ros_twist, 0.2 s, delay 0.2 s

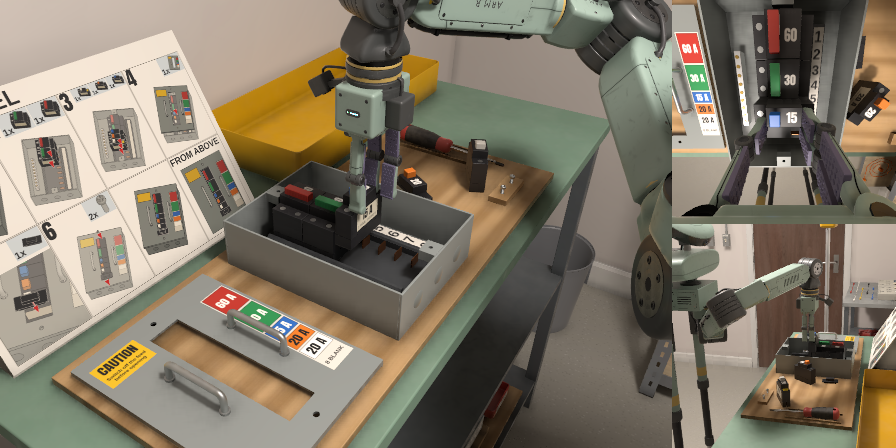R 609 -4 135, 0 0 -100, -7 -100 0, 41. Base. Camera 300 608 548, 42 -71 -56, -86 -50 0

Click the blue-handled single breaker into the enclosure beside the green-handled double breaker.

twist: {linear: {x: 0.002, y: 0.000, z: -0.053}, angular: {x: 0.00, y: 0.00, z: 0.00}}
gripper: {position: 0.032}
cmd_vel: {linear: {x: 0.000, y: 0.000}, angular: {z: 0.00}}
